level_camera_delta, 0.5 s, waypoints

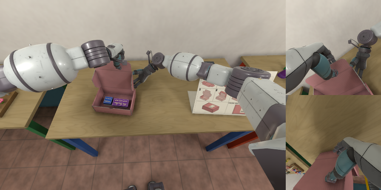R -103 627 573, -92 5 -38, 1 99 11, 99, tips 21 -2 153, 30 117 155, 6 118 155. L -127 456 549, 3 96 28, -11 28 -95, 28, tips 21 -34 153, 30 -82 154, 6 -82 154. Base. Head -9 54. Camera 1532, 0 81 59, 100 0 0

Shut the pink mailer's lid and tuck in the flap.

R496504498500500500500t500500500i500500500m500500500 L500506500500500500501t500500501i500500500m500500500 B500500500
